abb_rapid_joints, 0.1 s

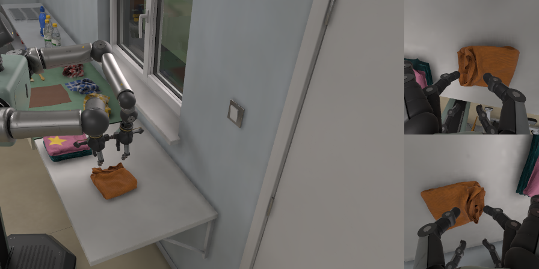R joints 96 5 -110 108 -60 -3 78, 401 81 902, 1 17 -98, -40 90 16, 44, tips 0 -31 145, 23 102 129, 0 30 147, -23 102 129. L joints 101 17 -120 92 -72 15 -84, 507 126 904, -14 11 -98, 39 -91 -15, 44, tips 0 32 145, 23 -102 129, 0 -30 147, -23 -102 130. Torso joints 764. Base. Camera 534 -1393 2049, 19 81 -55, 98 -14 12
T_ROB_R: MoveAbsJ [96.3,5.2,-109.8,107.7,-60.2,-2.5,77.9], vmax, fine, tool0;
T_ROB_R: g_MoveTo 43.8;
T_ROB_R: Set_thumb [0.0,-31.3,144.9];
T_ROB_R: Set_index [23.0,102.4,129.1];
T_ROB_R: Set_middle [0.0,30.2,146.5];
T_ROB_R: Set_ring [-23.0,101.9,129.3];
T_ROB_L: MoveAbsJ [101.2,17.3,-119.7,92.0,-71.7,15.3,-83.7], vmax, fine, tool0;
T_ROB_L: g_MoveTo 43.9;
T_ROB_L: Set_thumb [0.0,31.7,144.9];
T_ROB_L: Set_index [23.0,-102.3,129.2];
T_ROB_L: Set_middle [0.0,-29.9,146.7];
T_ROB_L: Set_ring [-23.0,-101.7,130.0];
Set_torso [764.1];
Set_base [0.0,0.0,0.0];

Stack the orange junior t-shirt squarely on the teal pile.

T_ROB_R: MoveAbsJ [97.3,7.5,-110.8,108.6,-61.7,-2.4,76.5], vmax, fine, tool0;
T_ROB_R: g_MoveTo 43.7;
T_ROB_R: Set_thumb [0.0,-31.0,144.9];
T_ROB_R: Set_middle [0.0,29.9,146.5];
T_ROB_R: Set_ring [-23.0,102.2,129.1];
T_ROB_L: MoveAbsJ [100.3,15.0,-118.3,88.9,-70.3,15.6,-83.8], vmax, fine, tool0;
T_ROB_L: Set_thumb [0.0,31.3,144.8];
T_ROB_L: Set_index [23.0,-103.1,128.9];
T_ROB_L: Set_middle [0.0,-30.4,146.7];
T_ROB_L: Set_ring [-23.0,-103.5,128.8];
Set_base [0.0,-0.1,0.0];
